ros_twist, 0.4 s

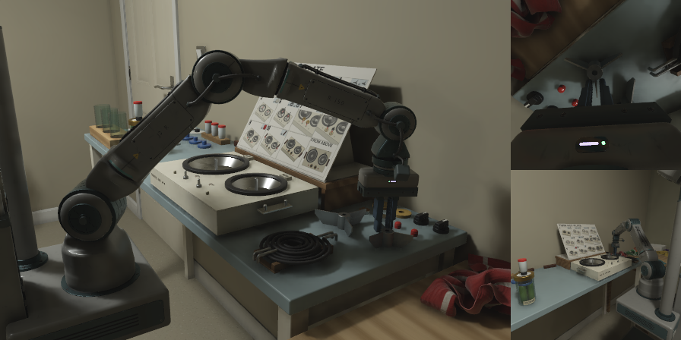R 581 -315 31, -1 0 -100, -88 47 1, 13. Base. Camera -83 -899 412, 49 82 -29, 86 -51 0

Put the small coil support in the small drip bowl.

twist: {linear: {x: 0.000, y: 0.000, z: 0.017}, angular: {x: 0.00, y: 0.00, z: 0.00}}
gripper: {position: 0.000}
cmd_vel: {linear: {x: 0.000, y: 0.000}, angular: {z: 0.000}}
